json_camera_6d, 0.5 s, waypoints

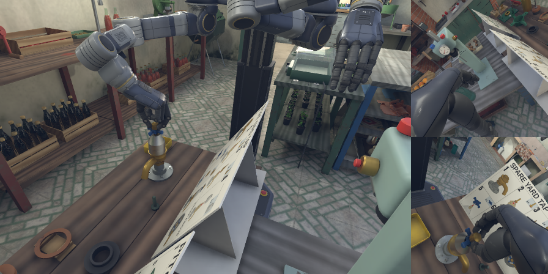R -149 -38 679, -4 82 57, 99 -2 10, 13, tips 15 33 124, 24 62 125, 6 60 124, -10 40 62, -21 40 56. L 301 -139 533, -3 83 56, 41 -50 76, 96, tips 15 12 123, 21 -106 124, 4 -106 125, -13 -107 122, -28 -104 102. Base. Camera 546, 4 -83 -56
{"right": {"position": [-0.149, -0.038, 0.679], "rotation": [-0.099, -0.566, 0.818, 0.994, -0.023, 0.104], "gripper": 0.013, "thumb": [0.015, 0.033, 0.124], "index": [0.024, 0.062, 0.125], "middle": [0.006, 0.060, 0.124], "ring": [-0.010, 0.040, 0.062], "little": [-0.021, 0.040, 0.056]}, "left": {"position": [0.301, -0.139, 0.533], "rotation": [-0.913, -0.255, 0.320, 0.407, -0.501, 0.763], "gripper": 0.096, "thumb": [0.015, 0.012, 0.123], "index": [0.021, -0.106, 0.124], "middle": [0.004, -0.106, 0.125], "ring": [-0.013, -0.107, 0.122], "little": [-0.028, -0.104, 0.102]}, "base": [0.000, 0.000, 0.000]}

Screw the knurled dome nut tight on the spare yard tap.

{"right": {"position": [-0.149, -0.039, 0.680], "rotation": [0.778, -0.328, 0.536, 0.627, 0.456, -0.631], "gripper": 0.000, "thumb": [0.018, 0.055, 0.115], "index": [0.022, 0.049, 0.121], "middle": [0.006, 0.050, 0.120], "ring": [-0.010, 0.041, 0.058], "little": [-0.021, 0.040, 0.053]}, "left": {"position": [0.301, -0.141, 0.534], "rotation": [-0.913, -0.254, 0.320, 0.407, -0.501, 0.763], "gripper": 0.096, "thumb": [0.015, 0.012, 0.123], "index": [0.021, -0.106, 0.124], "middle": [0.004, -0.106, 0.125], "ring": [-0.013, -0.107, 0.122], "little": [-0.028, -0.104, 0.102]}, "base": [0.000, 0.000, 0.000]}
